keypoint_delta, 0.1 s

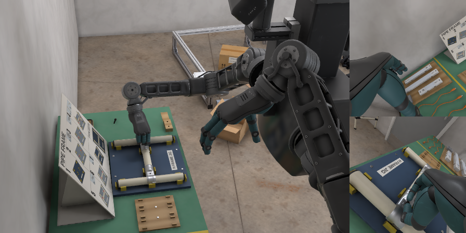R -102 1048 1293, 0 100 2, 38 2 -92, 1, tips 17 35 106, 19 57 108, 7 43 74, -10 40 66. L 137 552 696, 0 100 0, 99 0 17, 96, tips 15 12 123, 21 -106 124, 4 -106 125, -13 -107 122. Base. Camera 1848, 1 58 82, 100 -2 0

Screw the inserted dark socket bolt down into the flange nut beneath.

R500501500501499505499499494t500496500i500495499m500500500r500500500 L500500500 B500500500
